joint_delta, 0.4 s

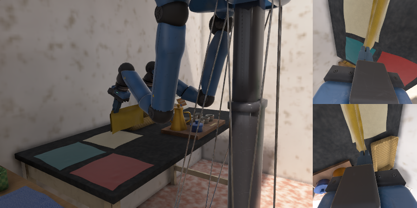R joints -18 6 120 -8 -102 -75, 509 -105 997, 41 0 -91, 91 0 41, 2. L joints -20 7 119 -8 -102 -74, 513 93 998, 42 -1 -91, -91 1 -42, 2. Torso joints 737. Base. Camera -398 956 1255, 59 -79 -18, -80 -60 -3

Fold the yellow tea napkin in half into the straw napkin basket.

R526583388505557481498 L528580388506559481499 B500500500
